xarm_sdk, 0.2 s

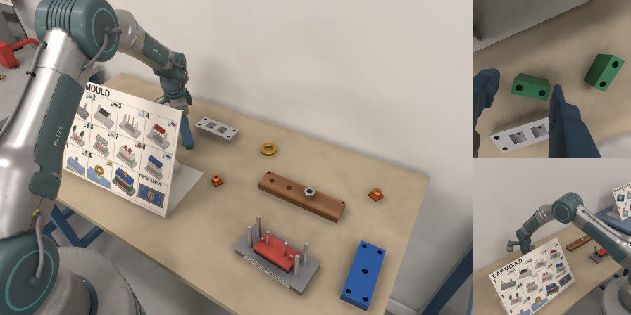R 576 400 49, 3 10 -99, 34 93 10, 77. Base. Camera 154 -426 758, 45 57 -69, 75 -66 -6
arm.set_servo_cartesian([575.8, 400.2, 48.8, 174.3, -0.3, 159.8])
arm.set_gripper_position(730)
base.move(0.0, 0.0, 0.0)

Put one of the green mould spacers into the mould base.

arm.set_servo_cartesian([576.1, 399.3, 36.1, 174.1, -0.2, 159.8])
base.move(0.1, 0.0, 0.0)
